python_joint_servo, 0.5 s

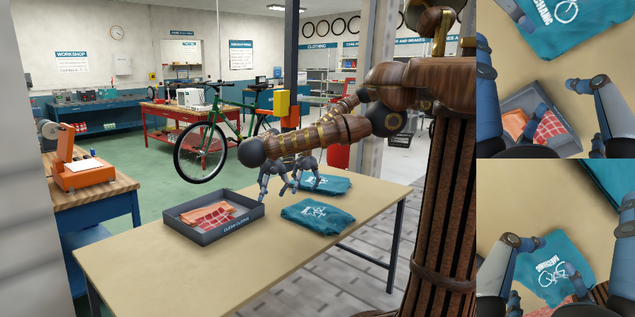R joints 28 93 -120 101 89 -61 -118, 630 -91 113, -4 0 -100, -98 -18 4, 58, tips 0 -40 178, 144 0 159, 0 38 178, -142 0 161. L joints 47 75 -98 108 75 -88 80, 623 185 162, -4 0 -100, -95 -30 4, 60, tips 0 40 179, 146 0 158, 0 -40 179, -144 0 160. Torso joints 422. Base. Camera -369 1278 789, 72 -63 -29, -66 -75 -3
right.servo_j([0.493, 1.627, -2.089, 1.770, 1.559, -1.065, -2.068])
right.gripper.move(0.058)
right.move_thumb(0.000, -0.040, 0.178)
right.move_index(0.144, 0.000, 0.159)
right.move_middle(0.000, 0.038, 0.178)
right.move_ring(-0.142, 0.000, 0.161)
left.servo_j([0.825, 1.317, -1.717, 1.889, 1.314, -1.535, 1.393])
left.gripper.move(0.060)
left.move_thumb(0.000, 0.040, 0.179)
left.move_index(0.146, 0.000, 0.158)
left.move_middle(0.000, -0.040, 0.179)
left.move_ring(-0.144, 0.000, 0.160)
torso.move(0.422)
base.move(0.000, 0.000, 0.000)

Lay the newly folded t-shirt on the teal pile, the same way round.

right.servo_j([0.488, 1.615, -2.090, 1.738, 1.572, -1.073, -2.112])
right.gripper.move(0.060)
right.move_thumb(0.000, -0.040, 0.179)
right.move_index(0.147, 0.000, 0.157)
right.move_middle(0.000, 0.040, 0.179)
right.move_ring(-0.146, 0.000, 0.157)
left.servo_j([0.745, 1.288, -1.725, 1.811, 1.308, -1.517, 1.415])
left.move_ring(-0.146, 0.000, 0.157)
